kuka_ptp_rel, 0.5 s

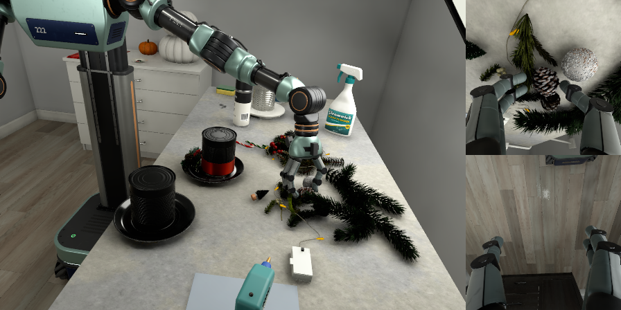R joints 25 0 82 0 -107 -90, 544 -239 -7, 0 0 -100, 0 100 0, 126, tips 0 -75 146, 12 74 147, -12 74 147. L joints 26 62 31 60 -69 -111, 400 802 38, 23 12 -96, -50 87 -1, 52, tips 0 35 146, 12 -34 145, -12 -34 147. Torso joints 693. Camera 1108 673 505, -87 -9 -48, -13 99 7

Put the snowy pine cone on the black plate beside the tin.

R: PTP_REL {A1 -0.06, A2 0.15, A3 0.10, A4 0.21, A5 -0.02, A6 0.00}
L: PTP_REL {A1 -1.44, A2 0.38, A3 1.50, A4 0.92, A5 -0.12, A6 0.91}
L: GRIP(51.8)
L: SET_index({index_x 0.0, index_y -0.4, index_z 1.2})
